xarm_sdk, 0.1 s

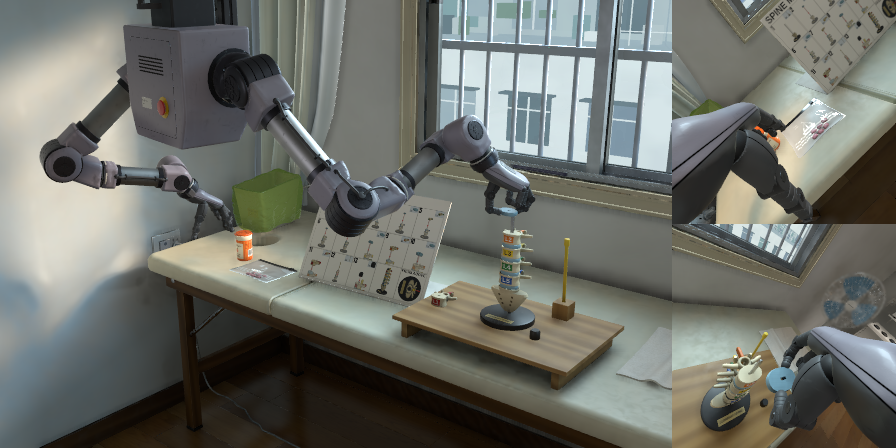R 508 -534 329, 6 3 -100, 76 -65 2, 18, tips 15 23 108, 23 68 110, 5 45 63, -12 43 55, -28 40 51. L 200 305 145, 0 0 -100, -100 0 0, 96, tips 15 12 123, 26 -105 124, 5 -106 125, -16 -106 122, -40 -102 103. Base. Camera -850 -1684 866, 57 76 -30, 80 -61 -1
right.set_servo_cartesian([508.3, -534.0, 329.2, 178.8, -3.5, 49.5])
right.set_gripper_position(159)
right.move_thumb(14.9, 23.1, 108.4)
right.move_index(22.8, 67.5, 109.6)
right.move_middle(5.0, 44.7, 62.9)
right.move_ring(-11.8, 43.4, 55.4)
right.move_little(-27.7, 39.7, 50.9)
left.set_servo_cartesian([200.2, 304.7, 144.7, -180.0, 0.0, -89.9])
left.set_gripper_position(850)
left.move_thumb(15.0, 12.0, 123.1)
left.move_index(25.9, -105.4, 124.4)
left.move_middle(5.0, -106.2, 125.3)
left.move_ring(-16.1, -106.3, 121.7)
left.move_little(-39.7, -102.0, 103.2)
base.move(0.0, 0.0, 0.0)

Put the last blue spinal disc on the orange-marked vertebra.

right.set_servo_cartesian([512.6, -532.4, 329.3, 178.8, -3.5, 50.2])
right.set_gripper_position(27)
right.move_thumb(15.5, 27.7, 107.0)
right.move_index(22.3, 62.5, 107.8)
right.move_middle(5.0, 44.3, 62.9)
right.move_ring(-11.6, 42.8, 55.7)
right.move_little(-27.4, 39.8, 50.8)
